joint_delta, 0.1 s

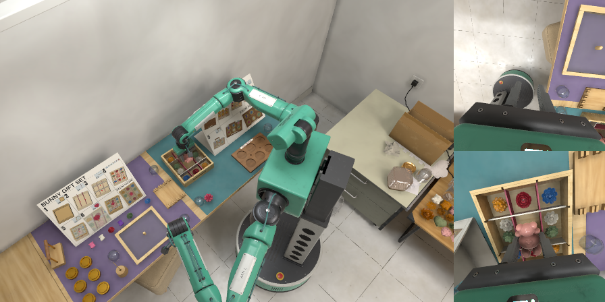R joints 87 15 -101 82 -91 78 -88, 622 -6 81, -1 0 -100, 42 91 0, 41. L joints 96 96 -96 134 90 -91 102, 356 440 178, -1 0 -100, 90 -44 -1, 35. Torso joints 648. Base. Camera -29 740 1630, 25 -48 -84, -90 -44 -2

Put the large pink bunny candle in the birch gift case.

R491499495498489489501490 B500500500
